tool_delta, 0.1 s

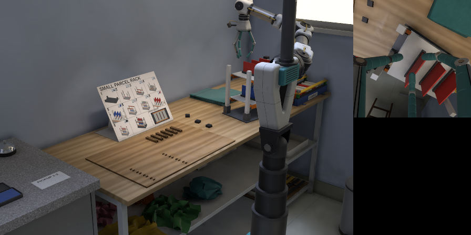R 370 590 2536, 0 100 1, 76 -1 65, 45, tips 0 -29 199, 25 15 199, -25 15 199. Base. Camera 945, 0 36 93, 100 0 0

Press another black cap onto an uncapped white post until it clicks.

R492431509501500498499i500500500m500500500 B500500500
